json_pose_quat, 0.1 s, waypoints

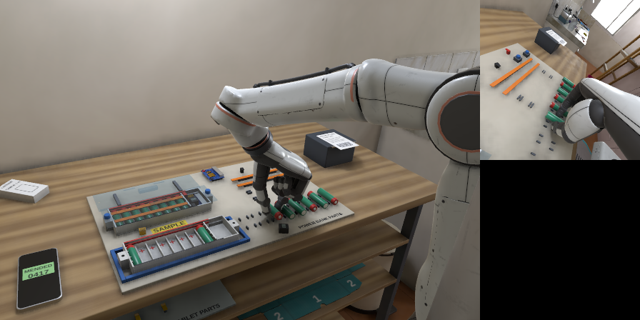R 504 103 859, -1 5 -100, 26 -96 -5, 1, tips 21 50 176, 23 84 177, 9 62 91, -14 58 81, -31 59 73. Base. Camera -213 385 1360, 86 -23 -45, -24 -97 4
{"arm": {"position": [0.504, 0.103, 0.859], "rotation": [0.024, -0.991, -0.134, 0.001], "gripper": 0.001, "thumb": [0.021, 0.050, 0.176], "index": [0.023, 0.084, 0.177], "middle": [0.009, 0.062, 0.091], "ring": [-0.014, 0.058, 0.081], "little": [-0.031, 0.059, 0.073]}, "base": [0.000, 0.000, 0.000]}

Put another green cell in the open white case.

{"arm": {"position": [0.503, 0.105, 0.875], "rotation": [0.028, -0.990, -0.135, 0.003], "gripper": 0.000, "thumb": [0.022, 0.059, 0.173], "index": [0.023, 0.077, 0.175], "middle": [0.009, 0.064, 0.089], "ring": [-0.015, 0.061, 0.079], "little": [-0.030, 0.059, 0.073]}}
